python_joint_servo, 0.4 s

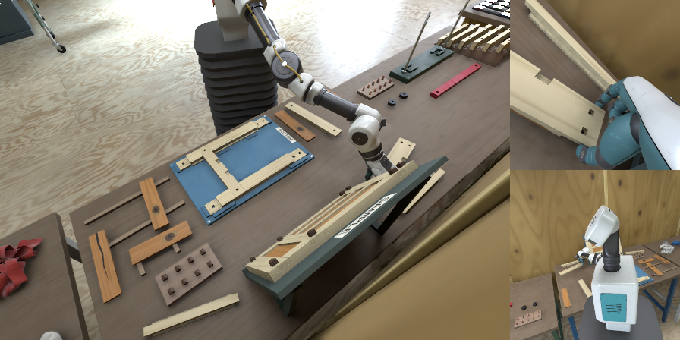R joints 24 55 39 45 -44 9, 368 -782 845, 0 1 -100, 68 -73 0, 36, tips 15 12 124, 15 81 125, 6 45 63, -11 43 56, -22 41 51. Torso joints 377. Base. Camera -57 -1206 1560, 3 62 -79, 99 -12 -6
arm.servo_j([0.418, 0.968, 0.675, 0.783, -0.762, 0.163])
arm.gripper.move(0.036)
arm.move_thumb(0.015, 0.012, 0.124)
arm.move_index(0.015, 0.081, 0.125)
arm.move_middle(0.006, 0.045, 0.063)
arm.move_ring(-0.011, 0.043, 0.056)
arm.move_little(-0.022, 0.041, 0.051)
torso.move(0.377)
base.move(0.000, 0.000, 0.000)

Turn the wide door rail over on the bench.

arm.servo_j([0.470, 0.946, 0.602, 0.770, -0.737, 0.113])
arm.gripper.move(0.035)
arm.move_thumb(0.015, 0.011, 0.124)
arm.move_index(0.015, 0.082, 0.125)
arm.move_middle(0.006, 0.044, 0.063)
